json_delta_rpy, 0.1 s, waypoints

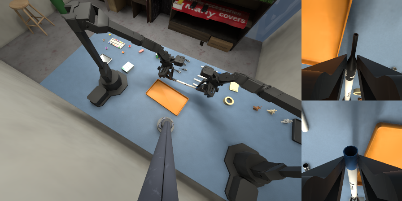R 288 -49 99, -4 48 -88, -99 -12 -2, 13. L 269 122 92, 3 -52 -85, 99 13 -4, 11. Camera -113 30 642, 30 20 -93, 54 -84 0

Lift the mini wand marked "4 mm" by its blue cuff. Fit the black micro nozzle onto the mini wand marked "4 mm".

{"right": {"position": {"x": 0.2, "y": 0.1, "z": -0.2}, "rotation": {"roll": 0.2, "pitch": 0.3, "yaw": 0.0}, "grip": 0.14}, "left": {"position": {"x": -1.3, "y": 2.0, "z": -0.4}, "rotation": {"roll": 0.1, "pitch": 0.0, "yaw": 0.2}, "grip": 0.10}}
